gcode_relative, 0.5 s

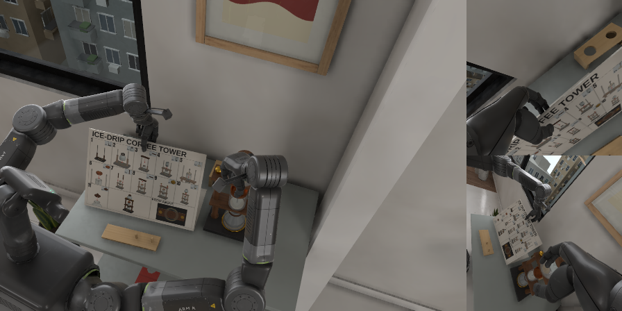R 421 -371 1193, 4 2 -100, 65 76 4, 40, tips 15 19 125, 24 75 126, 6 75 126, -10 40 66, -22 39 59. L 570 5 991, -42 -5 -91, -90 -12 42, 26, tips 15 -27 124, 24 -67 125, 7 -67 125, -10 -40 65, -22 -39 59. Base. Camera -161 -559 2037, 61 21 -76, 42 -90 9

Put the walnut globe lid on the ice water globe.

T1 G91 G1 X0.0 Y0.0 Z0.0 A0.0 B0.0 C0.0 S40.0
T2 G91 G1 X10.0 Y3.1 Z54.7 A0.5 B-2.0 C0.0 S26.0
